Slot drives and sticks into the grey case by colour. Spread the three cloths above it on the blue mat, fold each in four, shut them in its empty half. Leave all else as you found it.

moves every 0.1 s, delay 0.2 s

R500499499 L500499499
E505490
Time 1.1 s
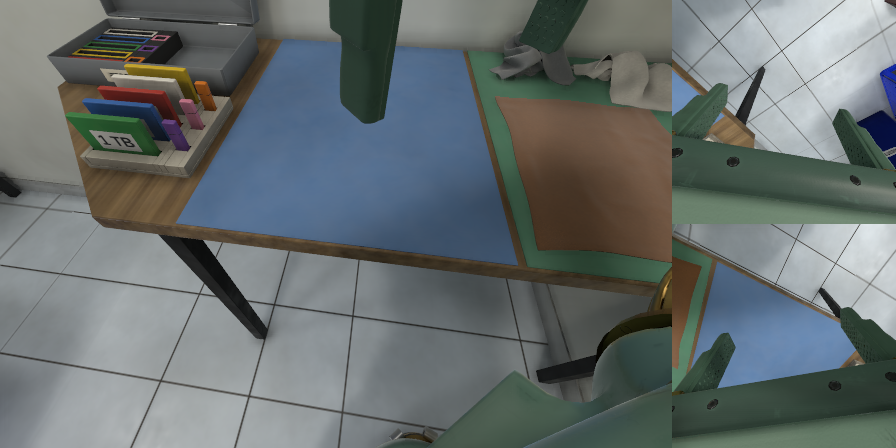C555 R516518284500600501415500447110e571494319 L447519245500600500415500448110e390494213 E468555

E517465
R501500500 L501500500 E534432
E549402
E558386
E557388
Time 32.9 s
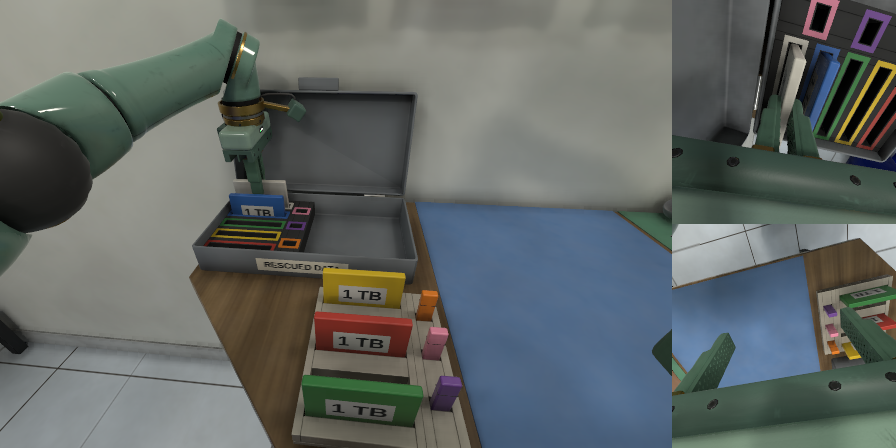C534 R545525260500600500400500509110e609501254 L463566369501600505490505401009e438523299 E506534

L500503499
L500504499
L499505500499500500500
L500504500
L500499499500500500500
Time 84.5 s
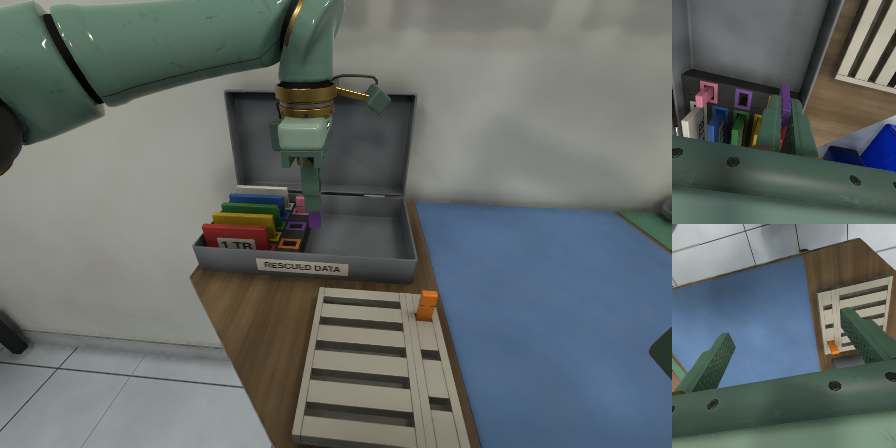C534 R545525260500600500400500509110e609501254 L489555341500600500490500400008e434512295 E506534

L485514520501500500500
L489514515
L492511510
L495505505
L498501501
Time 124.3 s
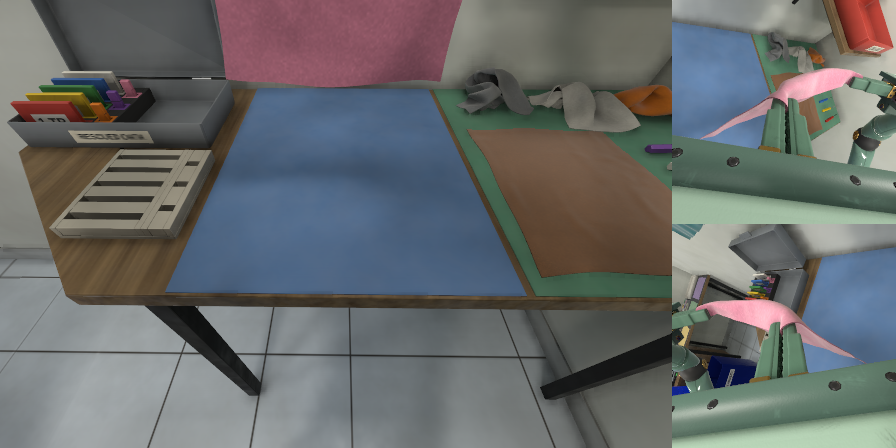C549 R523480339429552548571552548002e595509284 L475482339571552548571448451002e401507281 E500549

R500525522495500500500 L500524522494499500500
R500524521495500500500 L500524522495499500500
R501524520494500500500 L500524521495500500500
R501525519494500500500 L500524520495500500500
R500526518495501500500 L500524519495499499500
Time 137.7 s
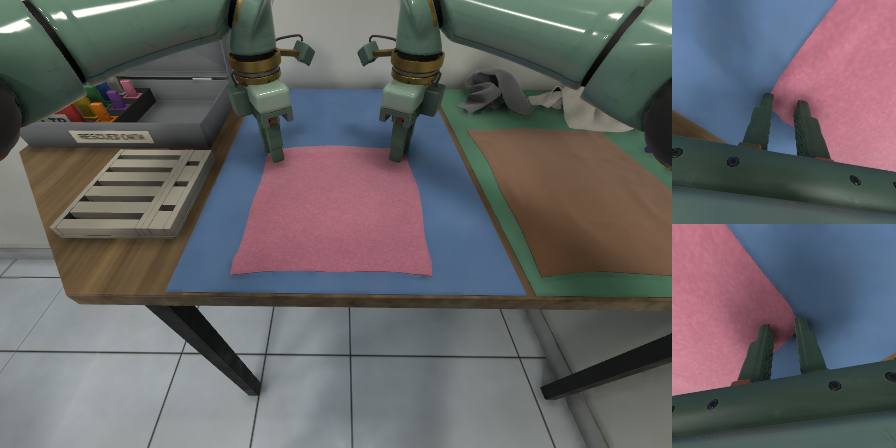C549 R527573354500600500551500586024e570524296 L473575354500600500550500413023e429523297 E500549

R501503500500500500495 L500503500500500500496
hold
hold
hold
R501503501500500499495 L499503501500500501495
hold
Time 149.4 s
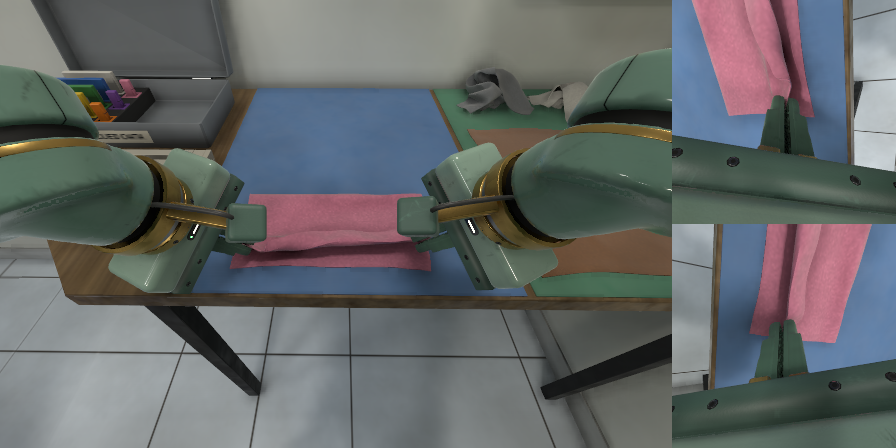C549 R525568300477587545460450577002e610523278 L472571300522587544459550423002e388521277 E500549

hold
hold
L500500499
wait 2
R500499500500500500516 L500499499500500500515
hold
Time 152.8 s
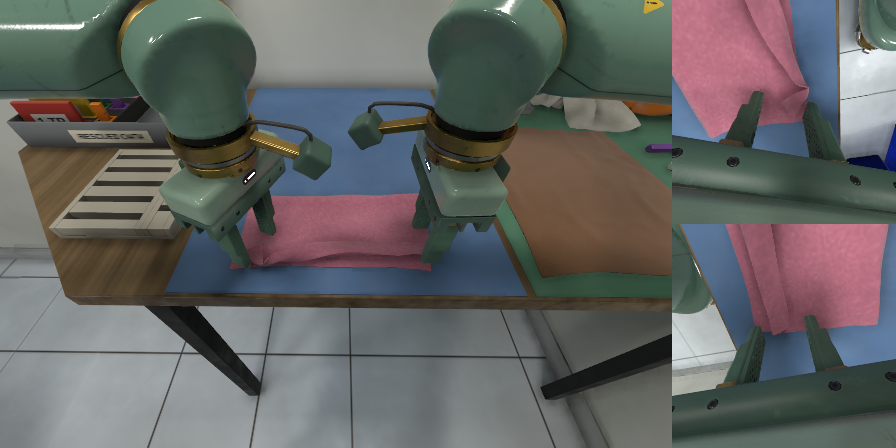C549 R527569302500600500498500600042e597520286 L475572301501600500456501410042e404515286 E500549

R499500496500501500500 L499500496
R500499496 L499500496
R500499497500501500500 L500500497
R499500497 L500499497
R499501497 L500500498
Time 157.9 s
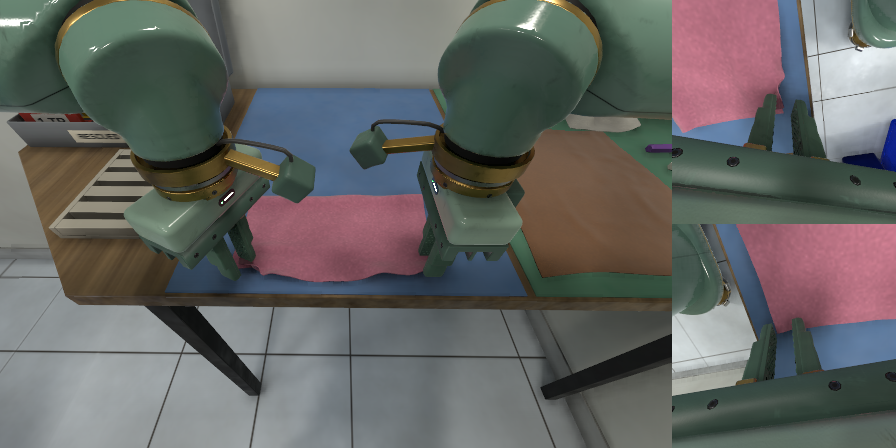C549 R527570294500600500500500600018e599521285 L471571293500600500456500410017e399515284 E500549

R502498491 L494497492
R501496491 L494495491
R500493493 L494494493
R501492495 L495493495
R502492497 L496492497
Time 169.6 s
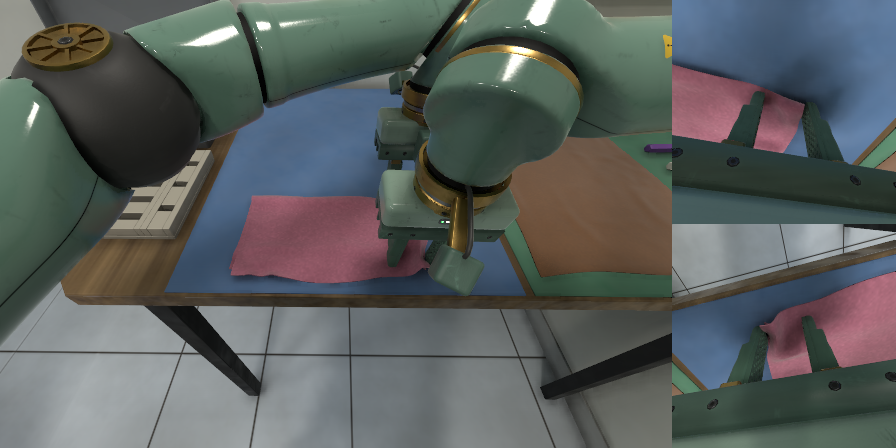C549 R522573298496599512400496501034e596516286 L525575323497599488600503500033e464523293 E500549

R496502500 L496502500500500501500
R497502500500500500496 L496502500500500500495
R497502500 L496502500
R497502500500500500495 L497502500500500500496
R496502500 L496503500
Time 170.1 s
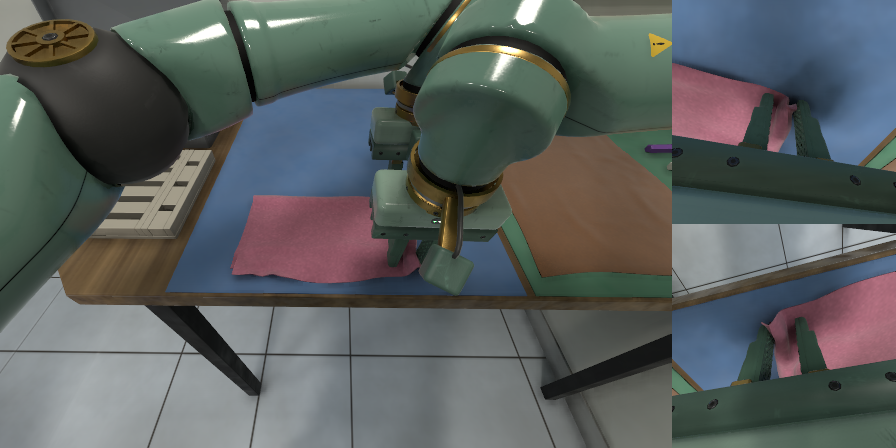C549 R521573298496599512400496501024e595516286 L523575323496599488600504500023e462523293 E500549

R497502500500500500495 L496502500499500500495
R496502500 L496502500
R496502500500500500493 L497503500500500500493
R495502500500500500493 L495502500500500500493
R495502500 L495503500
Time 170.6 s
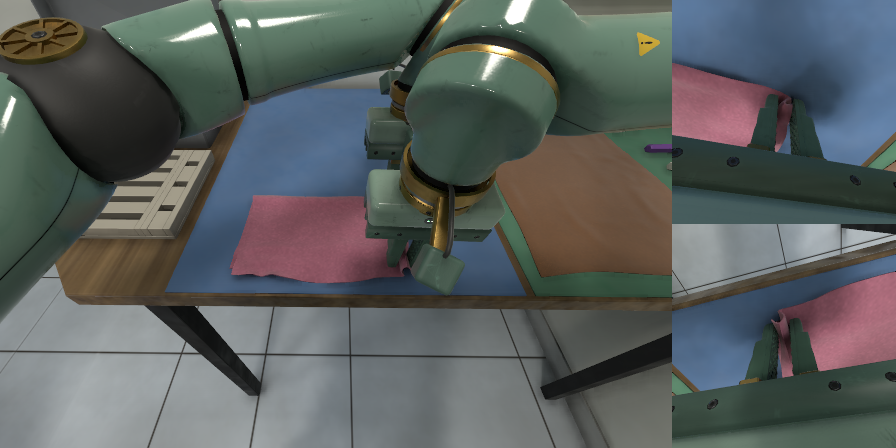C549 R519573298496599512400496501007e593516287 L522575323497599488600503500008e461523294 E500549

L496503500
hold
R498502500 L497502501
hold
hold
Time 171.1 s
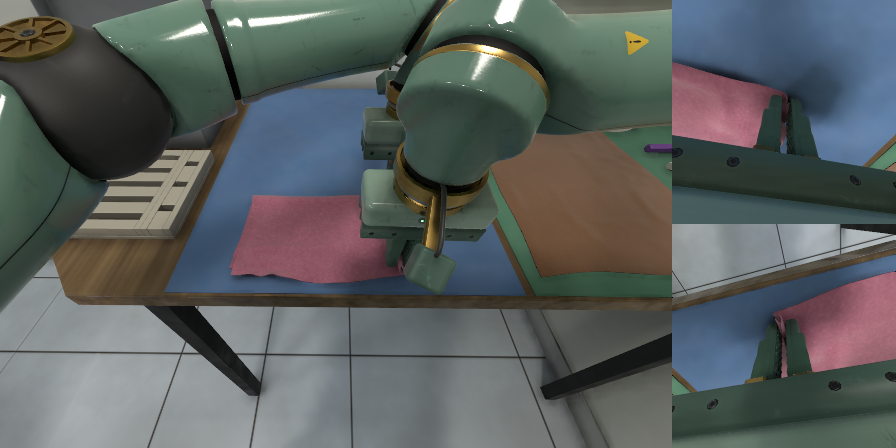C549 R519573298496599512400496501007e592515288 L521575323497599488600503500007e459523294 E500549

hold
R498497500501499500500 L497498500
R498492500 L497494500
R496487499500500498495 L496489500
R495484499500500497500 L495485499500500498500
R492483499501500496500 L492483498500500496495
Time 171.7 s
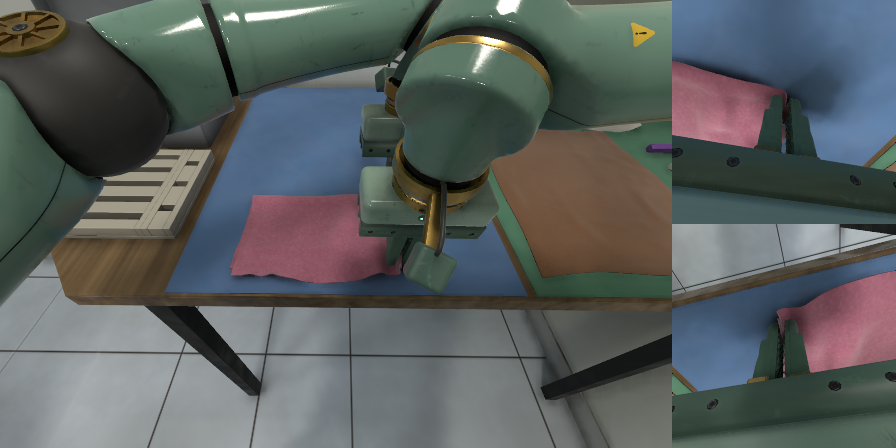C549 R518570298497599512400497500004e591513287 L520573323497599488600503500005e459521294 E500549

R489484499500500496500 L489483498500500496500
R488486500500500496500 L488485499500500496500
R488487500500500496500 L488487499500500496500
R487488499500500496500 L487488499500500496500
R487488499500500496500 L486488499500500496500
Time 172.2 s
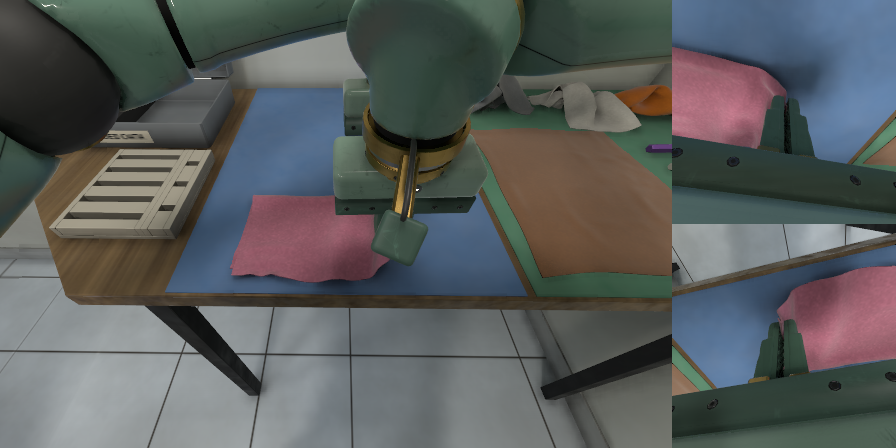C549 R513562298504599513400504500003e581505288 L515564322503599488600497500003e449517295 E500549

R487489499500500496500 L485488499500500496500
R487489500501500497500 L484489499500500497500
R487490499501500497500 L484490499500500497500
R486491499500500497500 L483491499500500497500
R486493500500500496500 L483493499499500497500
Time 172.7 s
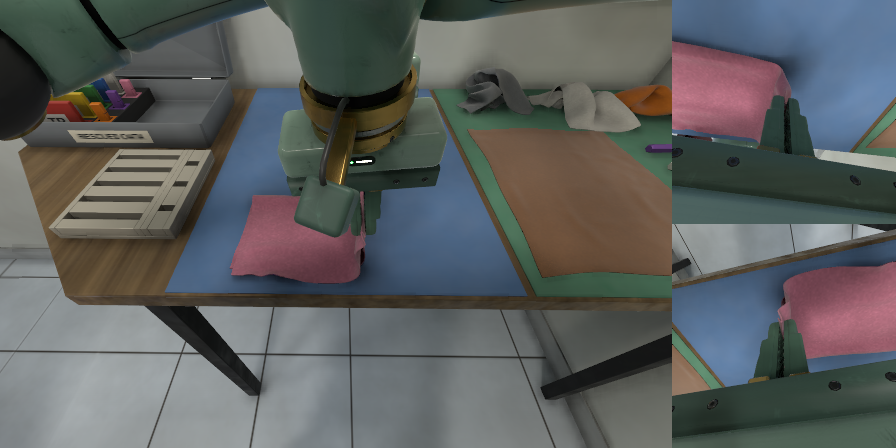C549 R506556298511599513401511500003e570499287 L507558322510599488599490500003e437516295 E500549

R486495500500500496500 L484494499499500496500
R486497499500500497500 L485497500500500496500
R486500499500500497500 L485500500500500496500
R486503500501500496500 L485503499500501496500
R485506500501500496500 L485505499500501496500
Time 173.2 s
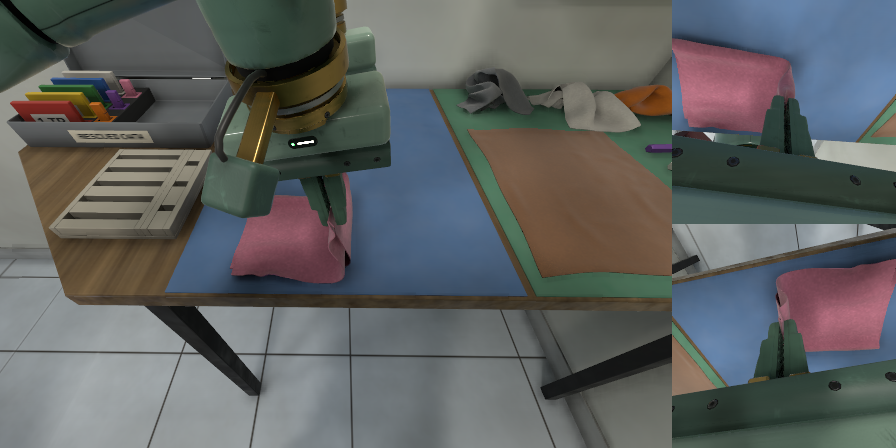C549 R498553298518598512402518500003e559496286 L498556322517598488599483500003e426517295 E500549

R484508499500500496500 L485508499500500497500
R485510499500500496500 L486510500500500497500
R485511499501499497500 L486511500500500496500
R485511499501499497500 L486511499500500496500
R485511499500500496500 L486511499500500496500
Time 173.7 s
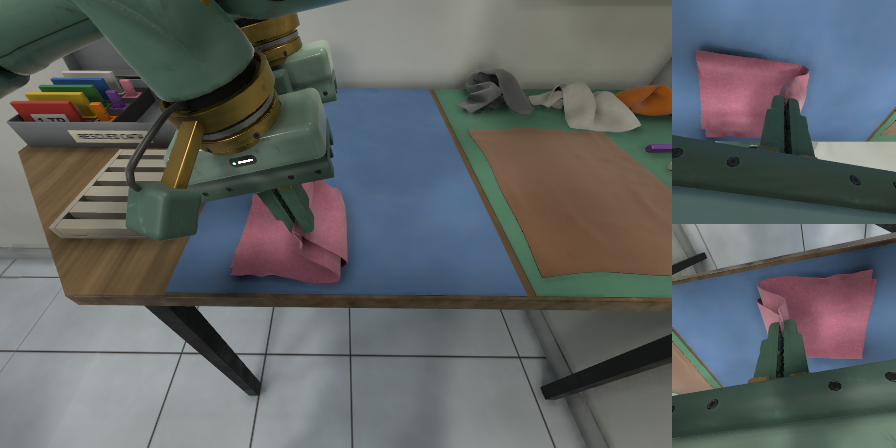C549 R490558298525596512403526500003e546498286 L490560322524596488597476500003e415523293 E500549

R486510500500500497500 L487510500500500497500
R487511500500500498500 L487511500500500497500
R488511499501500498500 L488511499500500497500
R489511499501500498500 L489511499500500497500
R490510499500500498500 L490509499500500498500
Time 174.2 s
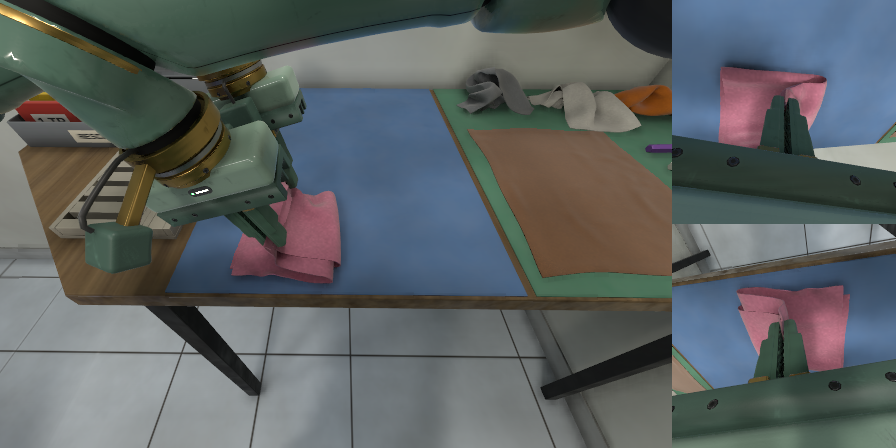C549 R482564298531594512405531500003e535501284 L482566322530595488595470500003e406530290 E500549

R493508500500500498500 L492508500
R495505500 L495505500500500499500
R498502499 L497502499
R499500499 L499500499
hold
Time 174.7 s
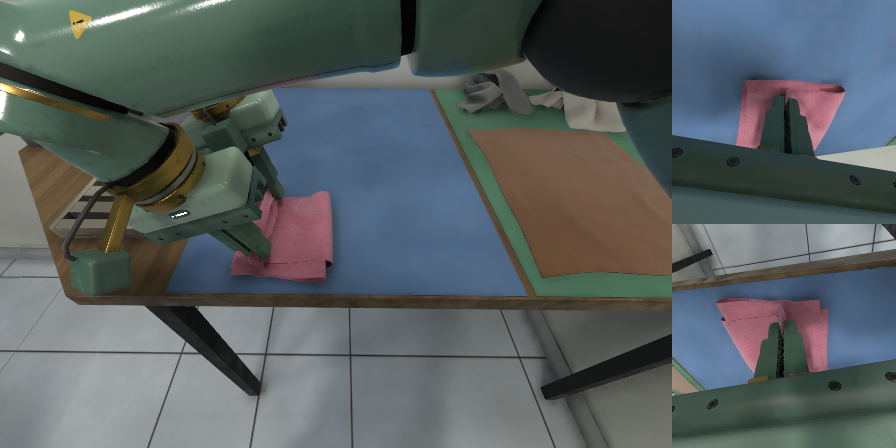C549 R477569298534593513406534500003e529504284 L478571322533594488594467500003e402533289 E500549

hold
hold
R500500499500500500515 L500499499500500500515
hold
hold
hold
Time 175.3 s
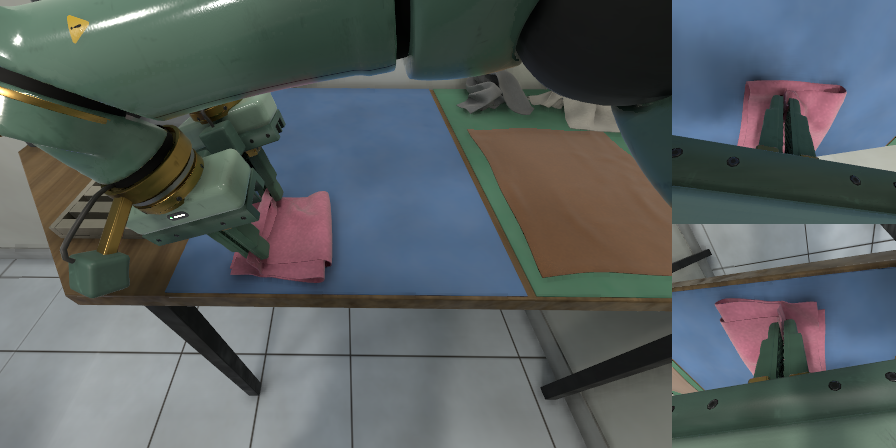C549 R477569298534593513406534500018e529504284 L478571322533594488594467500018e402533289 E500549

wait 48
R500497500500500502505 L499499499500500502506
R499496500500500505516 L499498499500500505516
R498496499500500509500 L499497499500500508500
R497497499499500511507 L497497499500500510507
R497498499499501511500 L497498500500500512500
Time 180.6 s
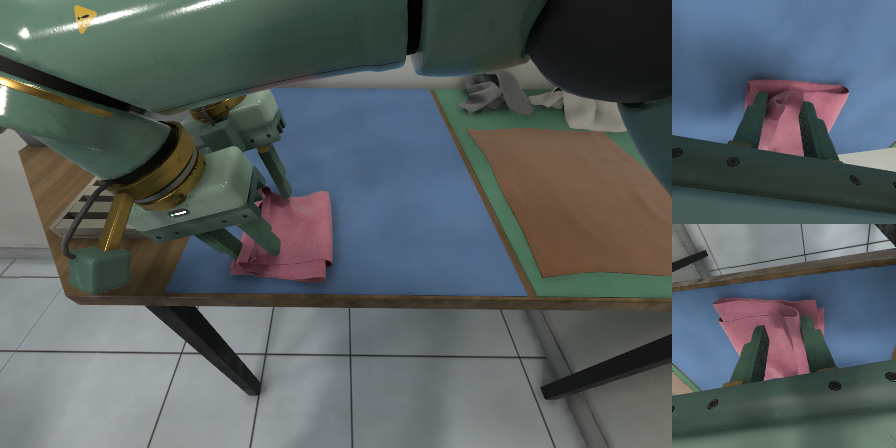C549 R477568298529595513404529500034e533504285 L478571322528595488596472500034e404530289 E500549

R497499499500501511508 L497499500500500512508
R498501499500500512500 L498500499501500511500
R498501500500500511503e521514511 L498500499501500511503
R498501500500500508500 L499500499500500509500
R499501499500500505500 L500500499500500506500
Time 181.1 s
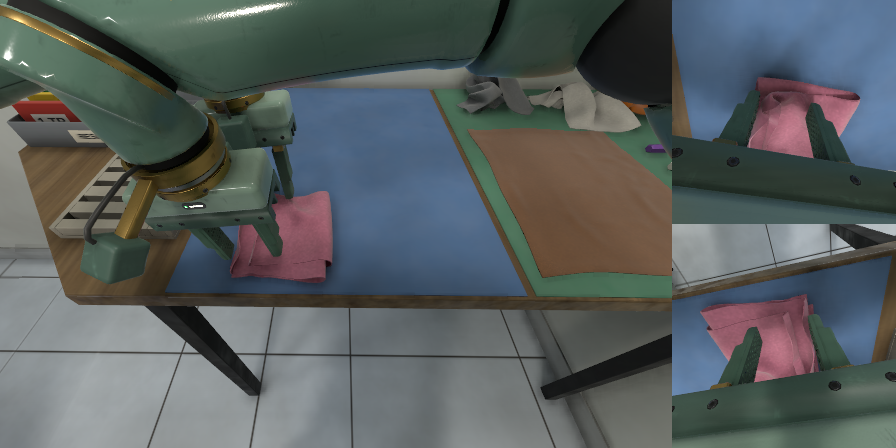C549 R475568298507599512400507501052e544509291 L476570322508599488600492500052e411522292 E500549

R499500499500500503500
hold
hold
R499501500 L497500499
R497502500 L495501498
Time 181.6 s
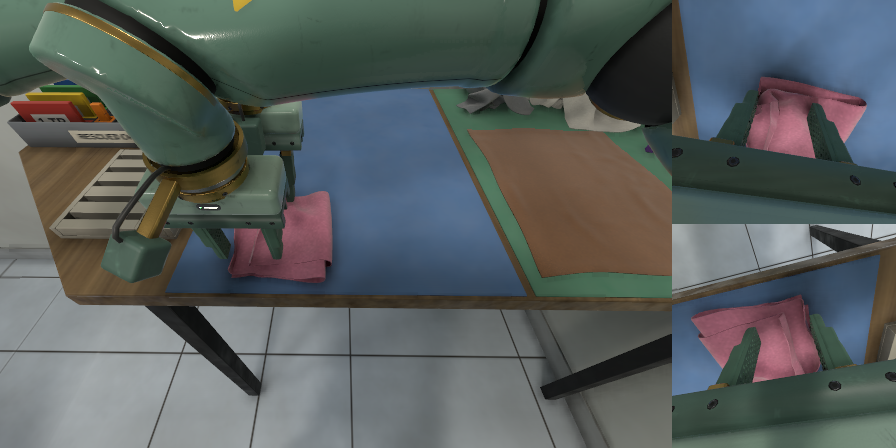C549 R475568298500599512400500501052e547511292 L476571322500599488600500500052e414521292 E500549

R493503500 L493502498
R491503500 L492502498
R491503500 L490502499
R491502500 L490501499
R490501499 L490500499
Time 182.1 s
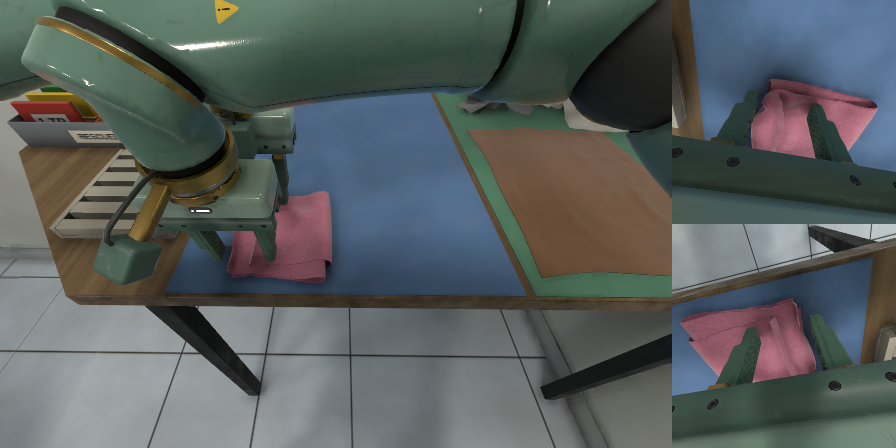C549 R472570298501599512400500501052e543513292 L472572322500599488600500500052e410522291 E500549

R490500499 L490500500
R490500499 L490500500
R490500499 L490500499
R490499499 L490499499
R490499500 L490499499
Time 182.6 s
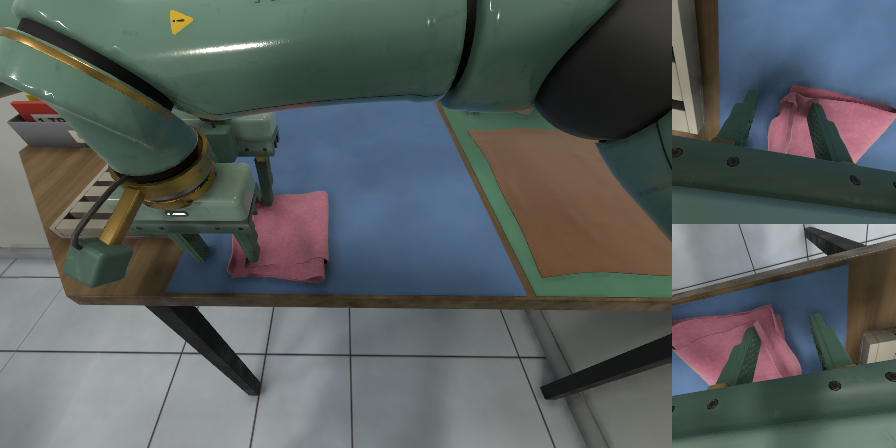C549 R466571298501599512400500501052e537513291 L467573322500599488600500500052e405522289 E500549

R489500499 L490499499
R489500499 L490500500
R492498499 L491499500
R495497500 L493498499
R497495500 L495495499
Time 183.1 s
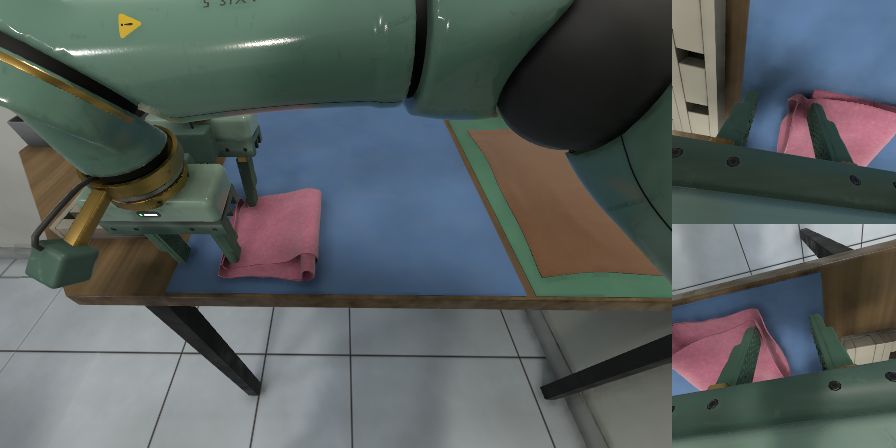C549 R460571298501599512400501501052e532514289 L461573322500599488600500500052e402522287 E500549

R499493499 L496492500
R499490499 L497490501
R499489499 L498489501
R500490499 L499491500
R501493500501500500500 L500493500
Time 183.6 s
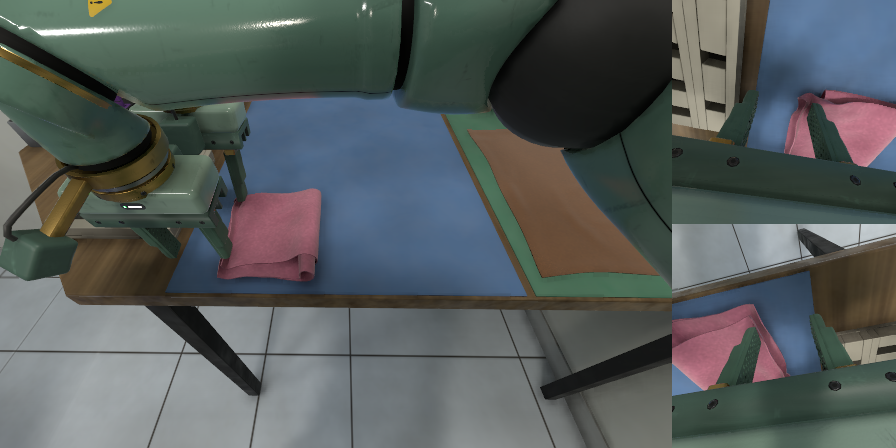C549 R459567298500599512400500501052e531511287 L459569322500599488600500500052e401519286 E500549

R500496500
hold
L500499499
hold
R502499499 L500498500500500500497
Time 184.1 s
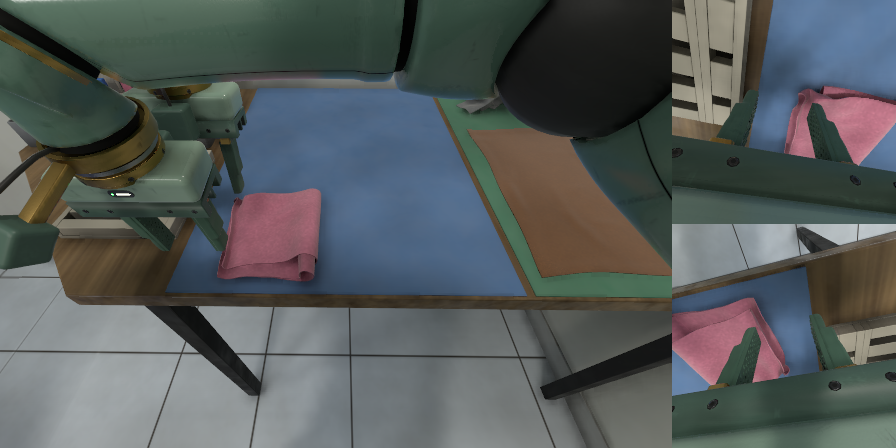C549 R459565298500599513400500501052e531510287 L458567322500599488600500500052e401518286 E500549

R507495501499500500500 L498494502500501500500
R514491504498500500500 L496489504501501500494
R520489505497500500500 L493484505502502500500
R524488506497499501497 L490481506502502500495
R524491507497500501500 L489479504502502499500
R523495507497500500500 L488478502504501497497
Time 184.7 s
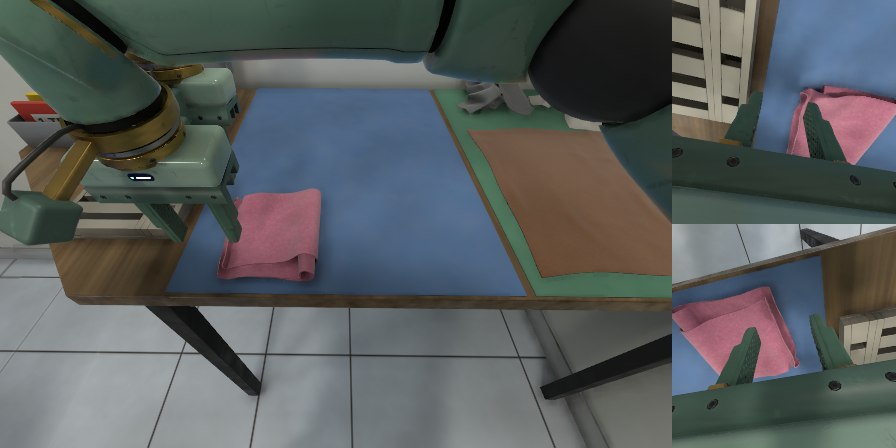C549 R466561300500600509400500500052e540508289 L456562325500599490600500497038e401514284 E500549

R521498506497500500500 L487477501506500495500
R520499506498500501500 L488476501507500494496
R520501507498500501500 L488475500507499493500
R519502507498500501500 L487475498507499492497
R517503506498500501500 L486475497507500492500
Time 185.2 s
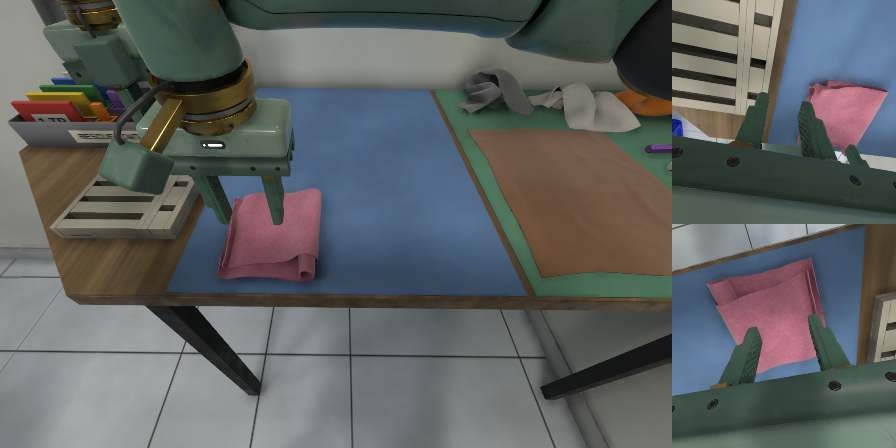C549 R478560304498600505400498500049e552508292 L449550326508600499600492496032e393511278 E500549

R516504506498500501500 L487475496507500493497
R514505506498500501500 L487476495507499493500
R512506505498500501500 L488478494506499494500
R508505504 L490482494504500495500
R505504502499500501500 L493487496503500497500
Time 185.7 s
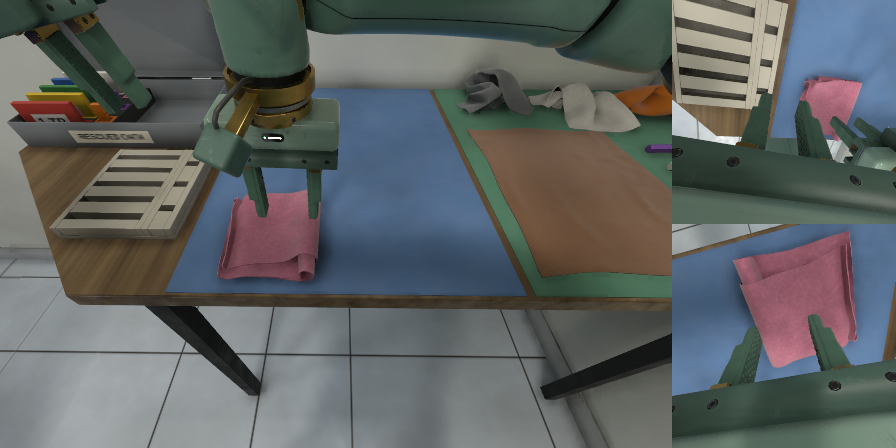C549 R487562308495600501400495500049e560511293 L442536325522597513598478496026e383511269 E500549

R503502501 L496493498
R501500500500500500500
L500499499500500500500
hold
hold
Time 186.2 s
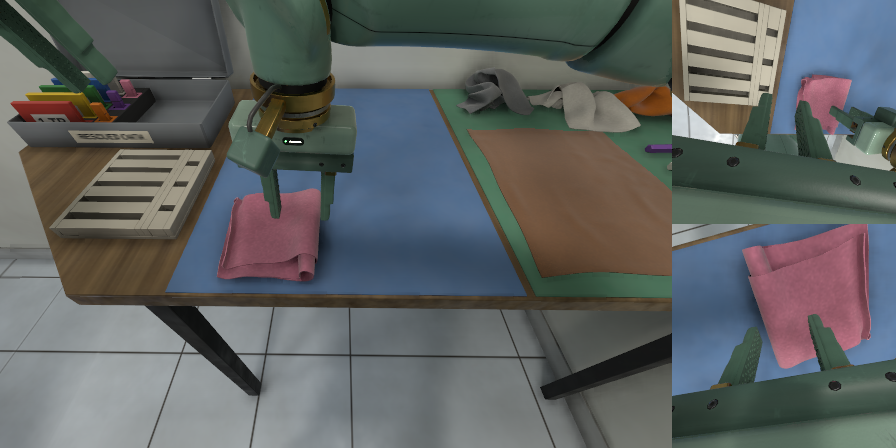C549 R489564309494600499400494500049e562512294 L439532324526595516597475495026e382511266 E500549

hold
R503502500500500500497e503506502
R506505500501500500495
R506507500
R504507499
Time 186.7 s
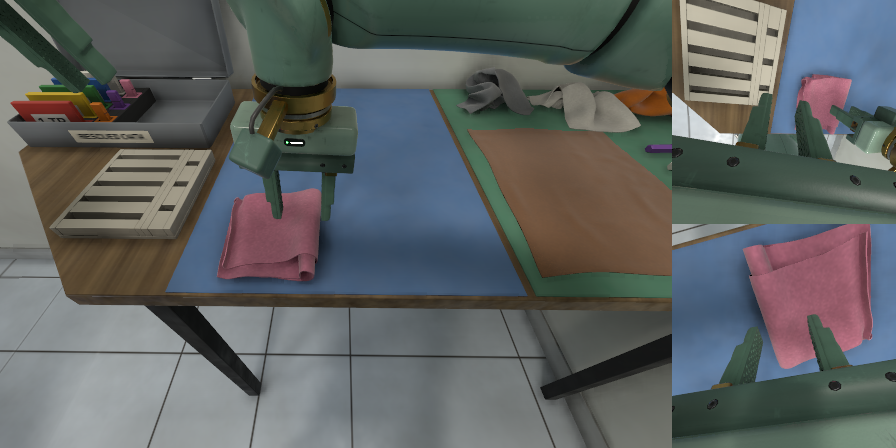C549 R490565309494600500400494500044e563513294 L439532323526595516597475495026e382511266 E500549

R503507499
R502508500
R500508500
R500507499500500500497
R500504499
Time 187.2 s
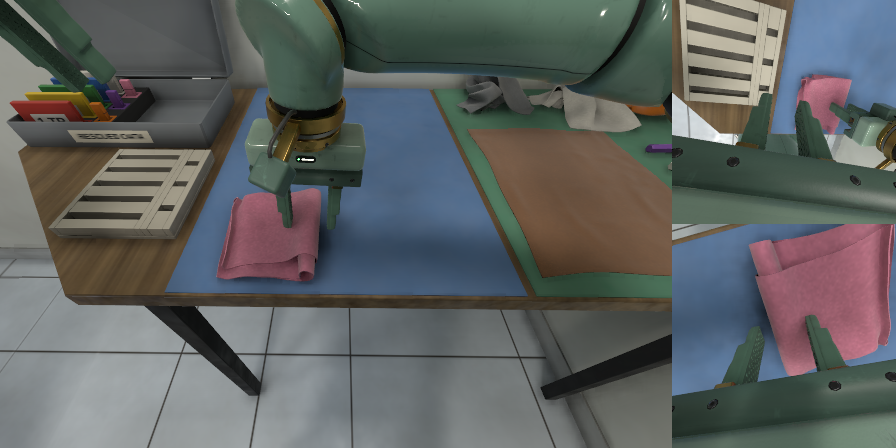C549 R491569310494600500400494500044e565516295 L439532324526595516597475495026e382511266 E500549

hold
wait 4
R500500499
R500501499
R500502499
hold
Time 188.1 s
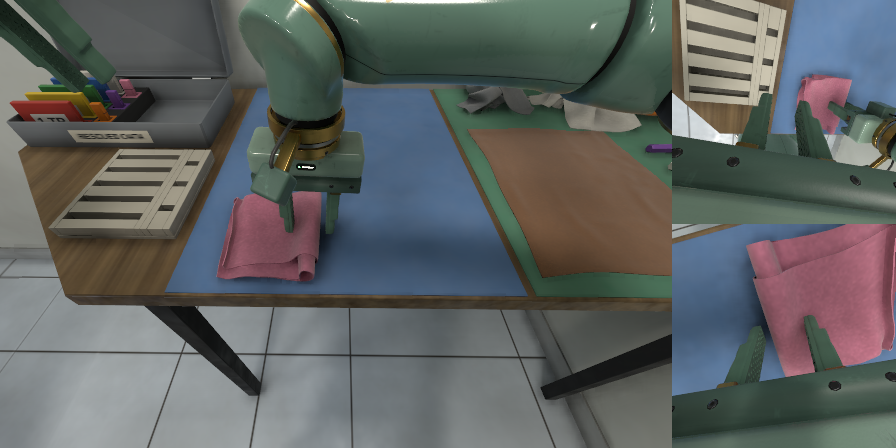C549 R491571309494600500400494500041e565517295 L439532324526595516597475495026e382511266 E500549

R500501500
R500502500
R499502499500500500496
R498502499
R498501499500500500491
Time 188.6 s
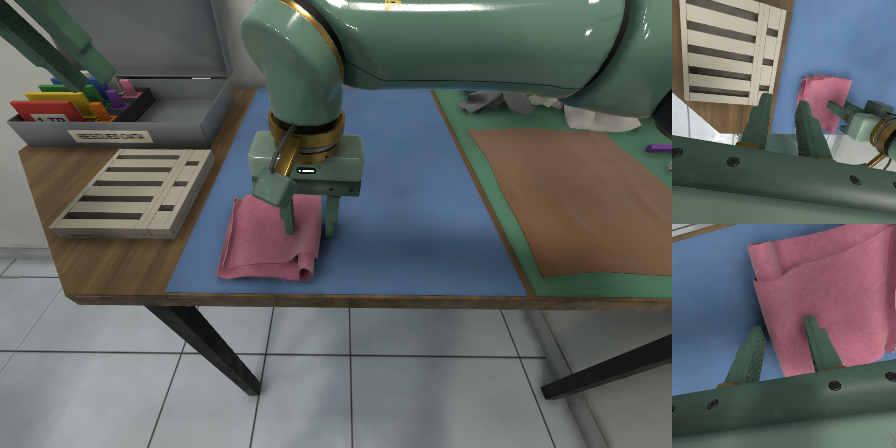C549 R491572310494600500400494500041e565518295 L439532324526595516597475495026e382511266 E500549

R497501499
R497501500500500500486
R497501500
R498501499500500499493
R497501499
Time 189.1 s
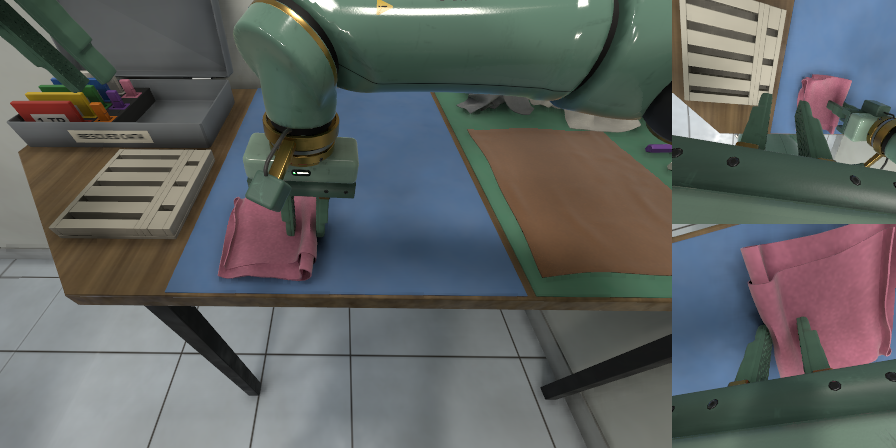C549 R489572310494600500400494500027e563518295 L439532324526595516597475495026e382511267 E500549

R497501499500500500495
R497502499
R496502500500500500492
R495501500500500500492
R496501500500500500495
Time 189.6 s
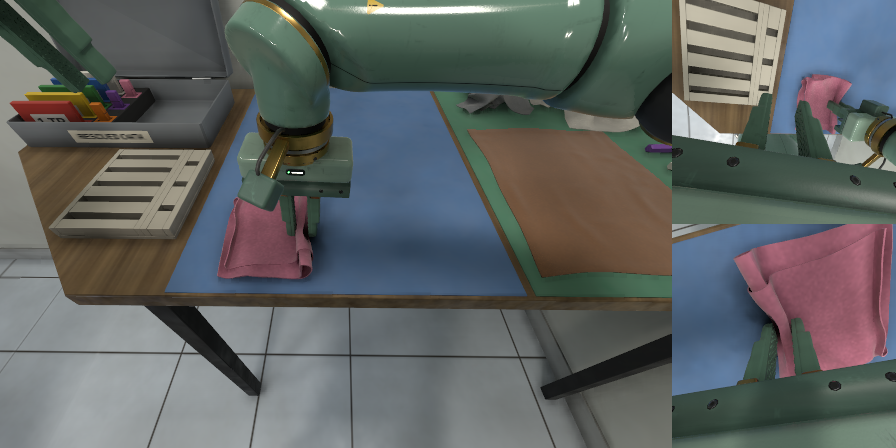C549 R488572310495600500400495500011e561518295 L439532324526595516597475495026e381511267 E500549

R497501499500500500495
hold
R498502499
hold
R499502499500500501490
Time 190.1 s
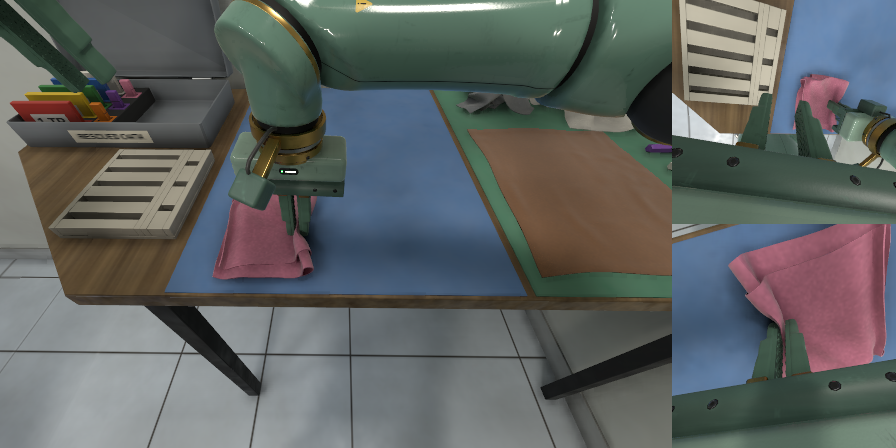C549 R487572310495600500400495501006e560517295 L439532324526595516597475495026e382511266 E500549

hold
hold
R498496499500499500500
R497489499
R494481499500499499500
